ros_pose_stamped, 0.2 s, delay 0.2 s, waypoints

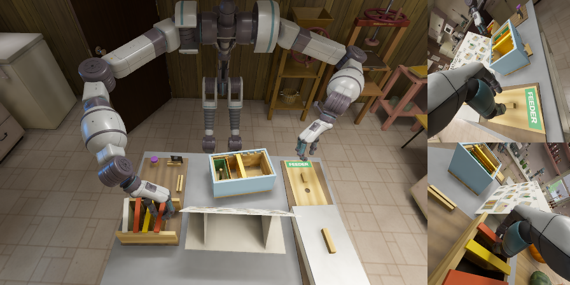R 835 -277 118, 28 -1 -96, 2 100 0, 14, tips 22 41 154, 30 76 155, 6 75 154. L 567 364 151, 22 14 -97, -47 88 2, 31, tips 21 -32 153, 30 -84 155, 6 -84 154. Base. Camera 1238 -71 954, -68 0 -73, 1 100 0
right_pose: {position: {x: 0.8346, y: -0.2773, z: 0.1179}, orientation: {x: 0.009, y: 0.990, z: -0.003, w: 0.139}}
right_gripper: {position: 0.0143}
right_thumb: {thumb_x: 0.0222, thumb_y: 0.0406, thumb_z: 0.1539}
right_index: {index_x: 0.0297, index_y: 0.0760, index_z: 0.1554}
right_middle: {middle_x: 0.0056, middle_y: 0.0747, middle_z: 0.1544}
left_pose: {position: {x: 0.5674, y: 0.3636, z: 0.1505}, orientation: {x: -0.241, y: 0.962, z: 0.041, w: 0.124}}
left_gripper: {position: 0.0314}
left_thumb: {thumb_x: 0.0214, thumb_y: -0.0319, thumb_z: 0.1532}
left_index: {index_x: 0.0297, index_y: -0.0836, index_z: 0.1547}
left_middle: {middle_x: 0.0060, middle_y: -0.0838, middle_z: 0.1542}
base: {forward: 0.0000, left: 0.0000, turn_left: 0.000}

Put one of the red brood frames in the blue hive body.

right_pose: {position: {x: 0.8349, y: -0.2777, z: 0.1828}, orientation: {x: 0.004, y: 0.990, z: 0.001, w: 0.143}}
right_gripper: {position: 0.0009}
right_thumb: {thumb_x: 0.0220, thumb_y: 0.0552, thumb_z: 0.1499}
right_index: {index_x: 0.0296, index_y: 0.0698, index_z: 0.1537}
right_middle: {middle_x: 0.0061, middle_y: 0.0662, middle_z: 0.1508}
left_pose: {position: {x: 0.5675, y: 0.3638, z: 0.1518}, orientation: {x: -0.244, y: 0.961, z: 0.040, w: 0.126}}
left_gripper: {position: 0.0305}
left_thumb: {thumb_x: 0.0222, thumb_y: -0.0331, thumb_z: 0.1519}
left_index: {index_x: 0.0296, index_y: -0.0834, index_z: 0.1548}
left_middle: {middle_x: 0.0060, middle_y: -0.0831, middle_z: 0.1535}
base: {forward: -0.0004, left: 0.0002, turn_left: 0.000}
